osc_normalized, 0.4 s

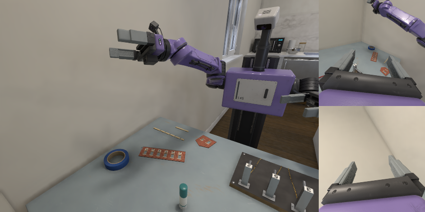R 816 -347 503, 86 -47 17, -37 -83 -42, 94. L 512 120 289, 48 -87 -7, -88 -48 -1, 94. Camera 1126 -15 514, -76 -50 -41, -53 84 -5

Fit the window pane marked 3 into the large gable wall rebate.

[0.024, -0.226, -0.293, 0.121, 0.144, -0.096, -1.00, 0.000, 0.000, 0.000, 0.000, 0.000, 0.000, -1.00]
